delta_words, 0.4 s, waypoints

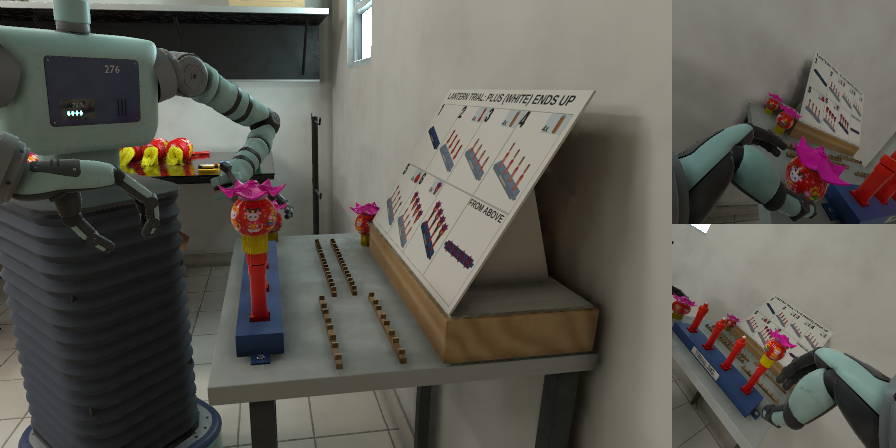R -227 149 484, 26 89 37, 86 -39 34, 30, tips 13 18 105, 18 60 105, 4 61 105. L -152 271 1033, 17 24 -96, -99 0 -17, 68, tips 13 1 105, 18 -79 105, 3 -79 105. Base. Camera 1107, 0 28 96, 100 0 0

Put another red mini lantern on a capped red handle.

R right 0 tipaway 0 close 1t500499500i500499500m500500500 L right 5 down 6 near 29 cw 1 close 3t500497500i500502500m500503500
